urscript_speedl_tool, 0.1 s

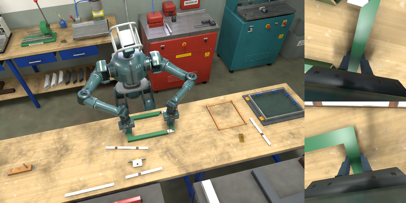R -249 1333 938, 1 100 -1, -98 0 -20, 30. L 66 1334 1005, -3 100 -1, 98 3 20, 30. Base. Camera 2250, -4 73 68, 100 5 0

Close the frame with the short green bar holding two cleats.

speedl(in_tool([0.000, 0.000, 0.000, 0.00, 0.00, 0.00]), a=5) # right
rq_move(254) # right
speedl(in_tool([-0.001, -0.007, 0.005, -0.12, -0.02, 0.01]), a=5) # left
rq_move(255) # left
set_base([0.000, 0.000, 0.00])
